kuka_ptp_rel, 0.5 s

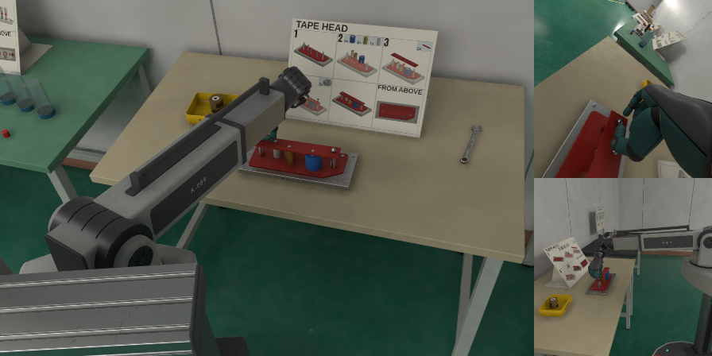R joints 34 82 151 36 -88 -101, 606 -243 87, 1 -1 -100, 44 90 -1, 5, tips 18 30 104, 18 65 105, 6 36 87, -8 31 78, -18 32 70. Torso joints 693. Base. Camera -508 -346 1058, 70 6 -71, -1 -100 -10

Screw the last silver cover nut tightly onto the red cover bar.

PTP_REL {A1 -5.55, A2 0.50, A3 58.7, A4 -14.88, A5 -19.97, A6 -40.82}
GRIP(4.9)
